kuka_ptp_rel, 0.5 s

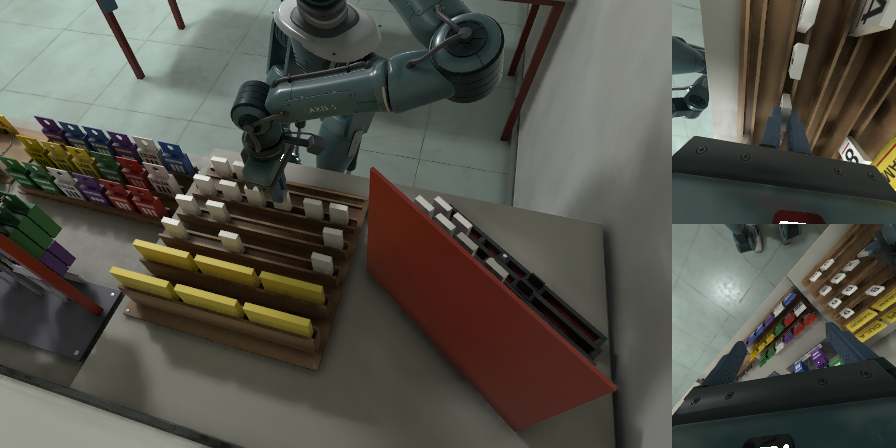R joints 114 9 -89 85 -67 97 -103, 416 26 374, 0 0 -100, 0 100 0, 110. L joints 55 75 -79 122 71 -76 -10, 335 321 69, -1 0 -100, 85 53 -1, 10. Torso joints 445. Base. Camera 547 776 695, -33 -44 -84, -76 65 -4

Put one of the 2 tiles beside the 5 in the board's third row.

R: PTP_REL {A1 -0.01, A2 -0.03, A3 -0.01, A4 -0.06, A5 0.00, A6 0.01, A7 -0.03}
L: PTP_REL {A1 4.65, A2 15.60, A3 6.19, A4 9.72, A5 11.13, A6 -4.52, A7 -8.41}
L: GRIP(0.0)
